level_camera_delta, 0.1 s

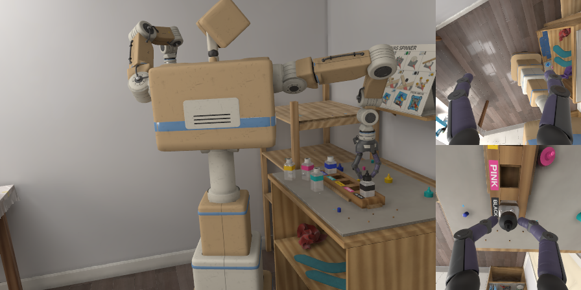R 548 548 1505, 0 100 0, 98 0 20, 35, tips 0 -27 146, 0 25 146. L -234 228 1950, 0 100 0, 99 0 -15, 126, tips 0 75 146, 0 -74 147. Base. Camera 679, -2 24 97, 100 8 0

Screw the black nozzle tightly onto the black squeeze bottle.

R480485526500482500504t500499500i500503500 L500500500500500500500 B500500500
